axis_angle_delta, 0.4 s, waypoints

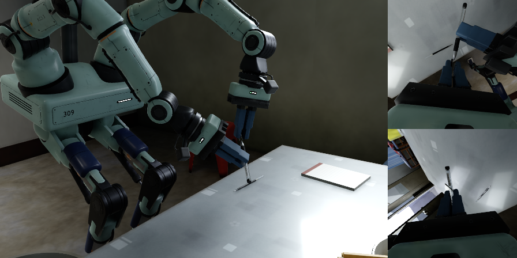R 518 23 110, 64 49 -59, -64 -9 -77, 8. L 475 87 150, -11 -20 -97, -62 -76 22, 10. Camera 965 -635 419, -64 71 -28, 75 66 -5

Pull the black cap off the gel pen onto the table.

right position: 0.0 0.0 0.0; rotation: -0.43 0.03 -0.90 0.1; gripper: 0.0
left position: 0.5 10.6 -7.8; rotation: -0.19 -0.92 0.33 23.5; gripper: 0.0
